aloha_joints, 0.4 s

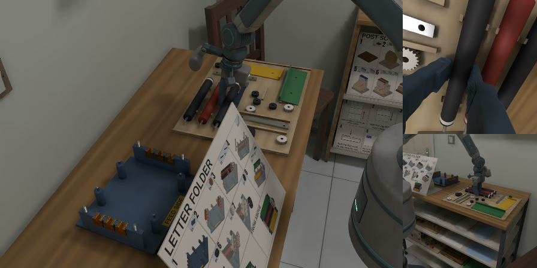R joints 26 54 90 10 28 54, 617 -268 28, 16 1 -99, 99 3 16, 29. Torso joints 245. Base. Camera 275 760 816, 29 -70 -65, -93 -36 -3
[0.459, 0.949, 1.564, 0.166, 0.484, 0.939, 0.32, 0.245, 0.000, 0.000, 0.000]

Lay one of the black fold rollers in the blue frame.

[0.458, 0.874, 1.587, 0.149, 0.527, 0.958, 0.20, 0.245, 0.000, 0.000, 0.000]
